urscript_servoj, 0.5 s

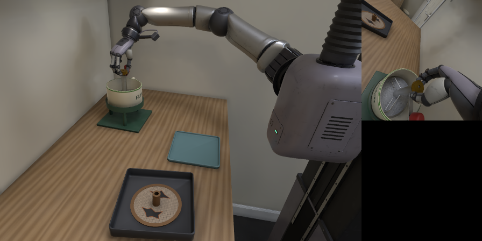R joints 120 49 47 55 -31 -68 -66, 588 -308 1063, -1 -1 -100, 56 83 -1, 23, tips 13 21 104, 21 57 105, 5 57 105, -8 34 53. Torso joints 797. Base. Camera 329 474 1359, 4 -85 -52, -99 -9 7
servoj([2.0863, 0.8584, 0.8250, 0.9658, -0.5369, -1.1847, -1.1458])
rq_move(181)
set_thumb([0.013, 0.021, 0.104])
set_index([0.021, 0.057, 0.105])
set_middle([0.005, 0.057, 0.105])
set_ring([-0.008, 0.034, 0.053])
set_torso([0.797])
set_base([0.000, 0.000, 0.0000])

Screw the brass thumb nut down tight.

servoj([2.5743, 0.6038, 0.1366, 1.5456, -0.9888, -0.5063, 0.4943])
rq_move(227)
set_thumb([0.014, 0.032, 0.101])
set_index([0.019, 0.049, 0.103])
set_middle([0.005, 0.051, 0.103])
set_ring([-0.008, 0.034, 0.050])
set_base([0.000, 0.000, -0.0001])
